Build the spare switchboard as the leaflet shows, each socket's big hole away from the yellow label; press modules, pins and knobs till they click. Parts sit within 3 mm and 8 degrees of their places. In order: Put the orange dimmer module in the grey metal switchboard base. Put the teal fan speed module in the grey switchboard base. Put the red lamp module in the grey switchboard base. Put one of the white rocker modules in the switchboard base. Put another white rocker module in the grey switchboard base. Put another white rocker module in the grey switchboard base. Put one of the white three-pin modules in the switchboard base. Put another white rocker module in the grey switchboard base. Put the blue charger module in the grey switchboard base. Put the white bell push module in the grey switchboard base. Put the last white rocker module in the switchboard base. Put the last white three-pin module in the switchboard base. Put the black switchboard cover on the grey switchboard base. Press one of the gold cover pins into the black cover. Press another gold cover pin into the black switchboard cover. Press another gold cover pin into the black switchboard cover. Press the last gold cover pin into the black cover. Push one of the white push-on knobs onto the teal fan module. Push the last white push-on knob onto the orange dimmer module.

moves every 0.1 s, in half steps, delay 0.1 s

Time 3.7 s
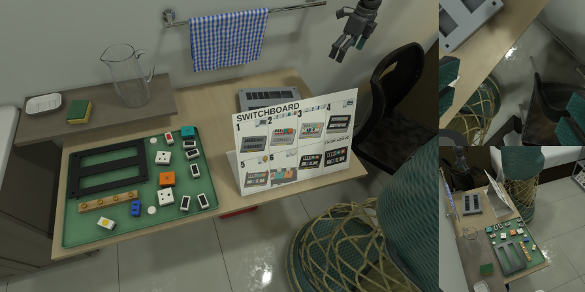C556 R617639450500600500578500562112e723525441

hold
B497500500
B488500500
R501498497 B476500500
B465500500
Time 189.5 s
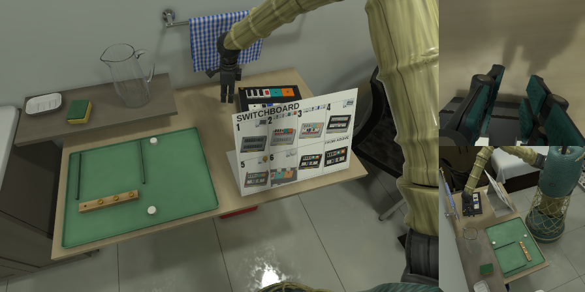C556 R507680434500600500511500599030e568540370

R431504415
R427502418
R427502420
R427502420
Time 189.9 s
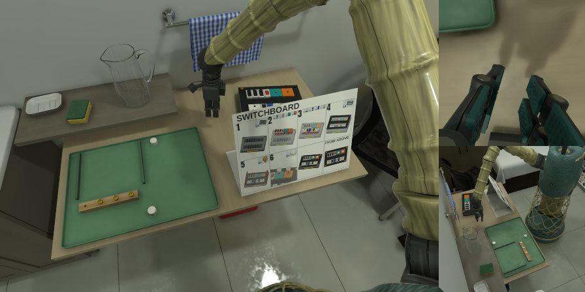C556 R491681416500600500511500599030e556537362

R425500419
R423496422
R423496422
R425498423
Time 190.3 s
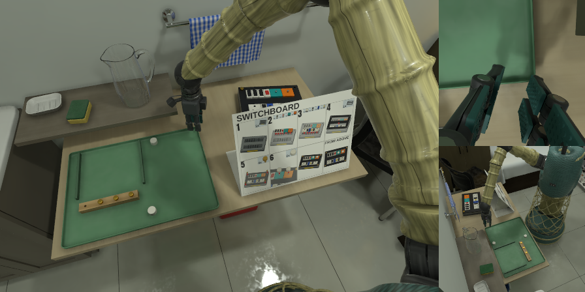C556 R474681398500600500511500599030e543535352

R422498424
R422496424
R422494424
R422494424
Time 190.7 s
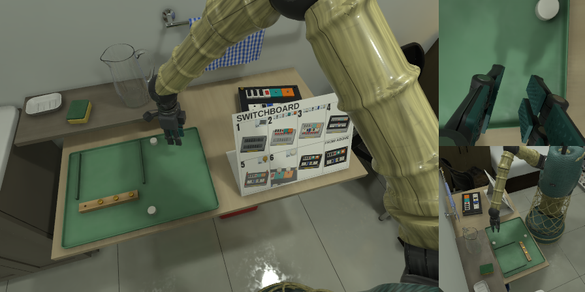C556 R458680382500600500511500599030e531535342

R422496424
R422496424
R419494425
R419492425
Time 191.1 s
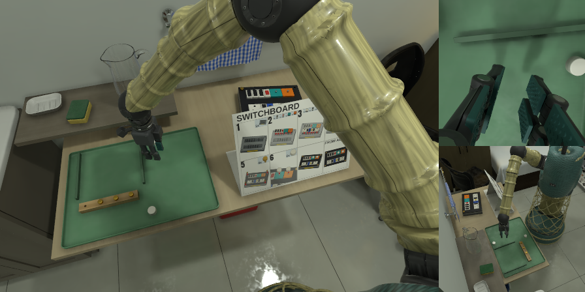C556 R440679365500600500511500599030e519536331

R423492427
R421492426
R421492426500498500500
R418490427
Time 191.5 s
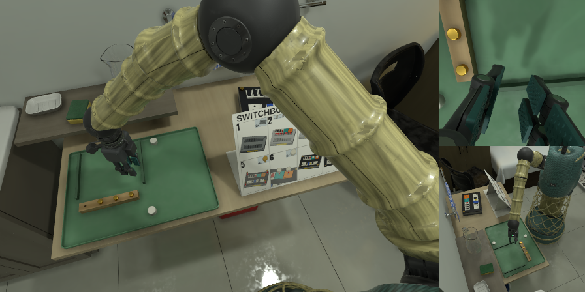C556 R423678349500600500511500599030e509539320

R420488428
R423490431
R430500439
R439510448
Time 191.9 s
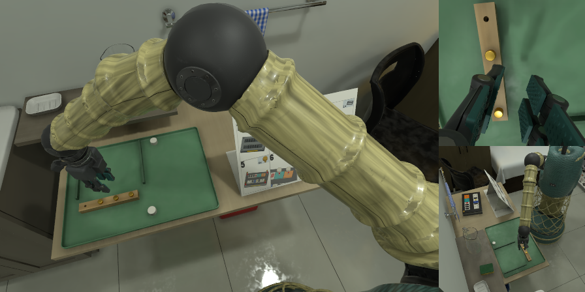C556 R406675333500600500511500599030e500545309

R458518463
R475520478
R488516492
R496508498
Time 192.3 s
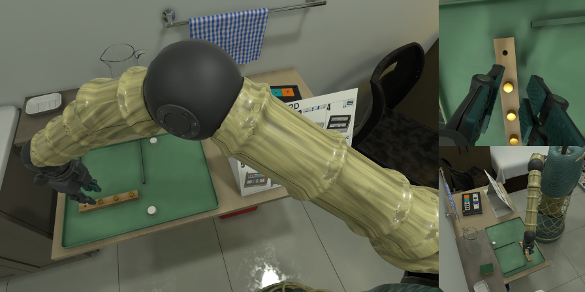C556 R398679326500600500511500599030e494552304

hold
hold
R500500500
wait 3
R502500501
hold
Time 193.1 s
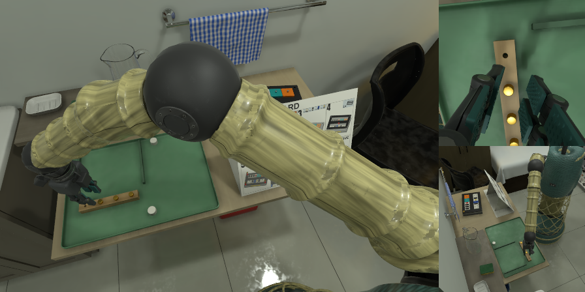C556 R397680326500600500510500599030e493553304

R502500501
hold
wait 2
R501504498
R501512498
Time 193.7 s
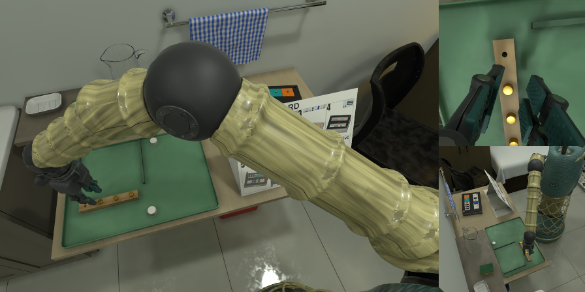C556 R398680326500600500510500599030e493553304

R501522498
R500532500
R500534500
R500530500
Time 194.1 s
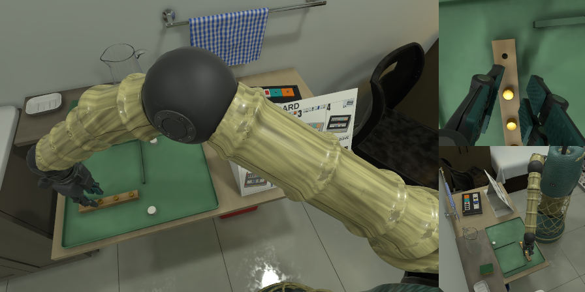C556 R398685326500600500510500599030e492555304

R501520498
R501512498
hold
hold
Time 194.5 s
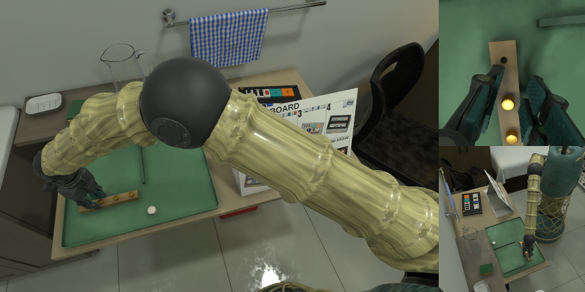C556 R398690326500600500510500599030e491558305

R500498500500500500477
hold
hold
hold
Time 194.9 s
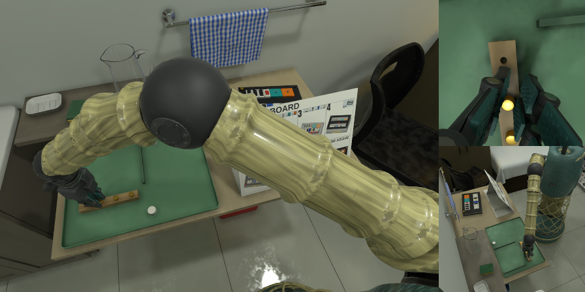C556 R398690326500600500510500599015e491558305

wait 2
R500498500
R500494500
R500488500
R503480499
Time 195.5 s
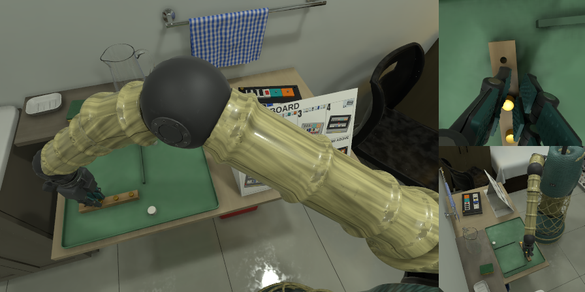C556 R398689326500600500510500599014e491558305

R505470503500502500500
R512462508500506500500
R526460520500508500500
R539466529500512500500
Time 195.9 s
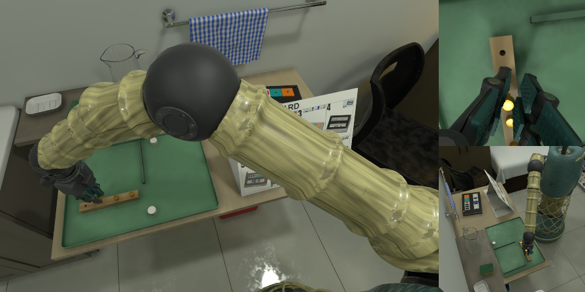C556 R400682327500600500513500599014e493553304

R555474542500516500500
R568482551501518498500
R579492556499522497500
R587500563498524499500
